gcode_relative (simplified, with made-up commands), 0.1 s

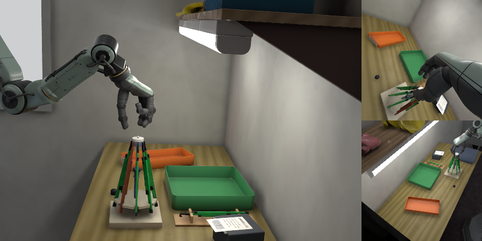R 480 441 312, 3 0 -100, -14 99 0, 46, tips 19 23 149, 31 89 150, 8 89 150, -13 48 80. Base. Camera 1639 -184 634, -80 56 -23, 56 83 6

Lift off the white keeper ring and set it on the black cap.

G91 G1 X9.8 Y-1.8 Z-1.3 A0.1 B0.5 C-1.8 S47.0
